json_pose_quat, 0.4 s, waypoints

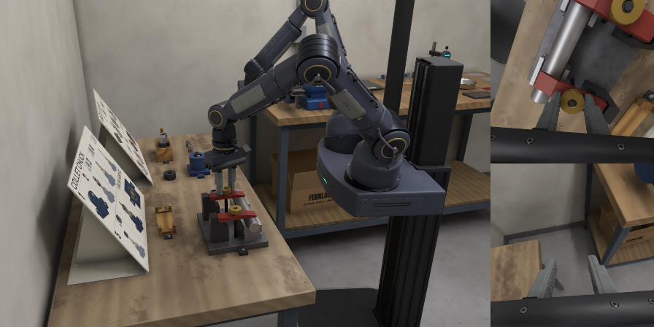R 388 -486 1048, 6 -73 -69, -100 -8 0, 42. L 500 166 962, 0 0 -100, 84 55 0, 30. Base. Camera 510 1313 1542, -5 -91 -40, -100 6 0
{"right": {"position": [0.388, -0.486, 1.048], "rotation": [0.268, 0.675, -0.622, 0.292], "gripper": 0.042}, "left": {"position": [0.500, 0.166, 0.962], "rotation": [0.001, -0.475, -0.880, -0.001], "gripper": 0.030}, "base": [0.000, 0.000, 0.000]}

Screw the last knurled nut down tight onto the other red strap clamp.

{"left": {"rotation": [0.002, -0.749, -0.663, -0.001], "gripper": 0.000}}
